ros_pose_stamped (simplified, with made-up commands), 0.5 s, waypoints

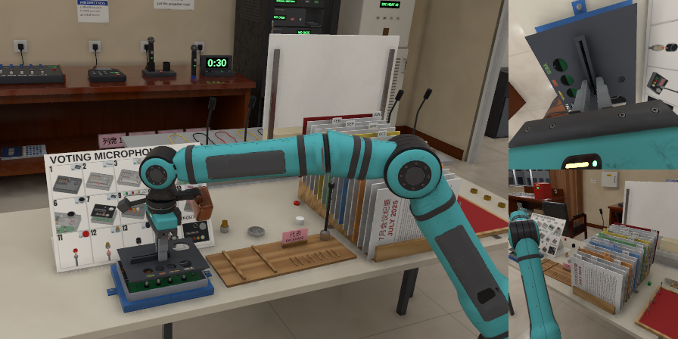R 195 886 86, 0 0 -100, 94 33 0, 13. Base. Camera -878 800 737, 92 -11 -37, -9 -99 7
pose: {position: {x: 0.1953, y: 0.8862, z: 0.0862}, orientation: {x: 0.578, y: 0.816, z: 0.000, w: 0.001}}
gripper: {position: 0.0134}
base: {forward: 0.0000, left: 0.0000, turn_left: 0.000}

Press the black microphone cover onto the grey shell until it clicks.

pose: {position: {x: 0.1954, y: 0.8883, z: 0.0804}, orientation: {x: 0.580, y: 0.814, z: -0.001, w: 0.002}}
gripper: {position: 0.0075}
base: {forward: -0.0001, left: 0.0002, turn_left: 0.000}
